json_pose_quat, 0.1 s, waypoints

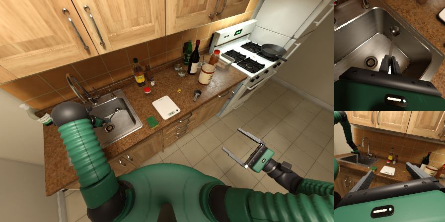R 302 -314 1179, 72 69 -7, 66 -64 40, 110. L 526 463 955, 52 -21 -82, -37 -93 1, 10. Base. Camera 104 1 1704, 57 1 -82, 2 -100 0
{"right": {"position": [0.302, -0.314, 1.179], "rotation": [0.120, -0.607, -0.408, -0.671], "gripper": 0.110}, "left": {"position": [0.526, 0.463, 0.955], "rotation": [0.059, 0.938, -0.179, 0.290], "gripper": 0.010}, "base": [0.000, 0.000, 0.000]}

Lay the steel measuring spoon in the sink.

{"right": {"position": [0.303, -0.314, 1.179]}, "left": {"position": [0.536, 0.473, 0.905], "rotation": [0.058, 0.937, -0.192, 0.287], "gripper": 0.000}}
